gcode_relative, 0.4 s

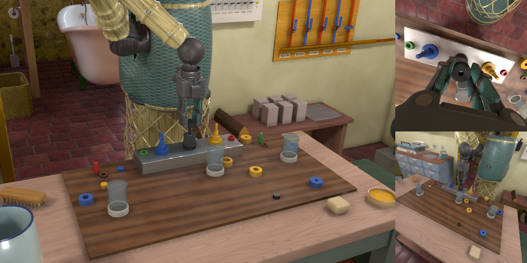R 627 -109 156, 1 1 -100, -10 99 0, 35. Camera 1878 -521 731, -85 30 -42, 32 95 3

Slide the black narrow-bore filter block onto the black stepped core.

G91 G1 X0.4 Y0.1 Z-2.5 A0.0 B0.0 C0.0 S29.4
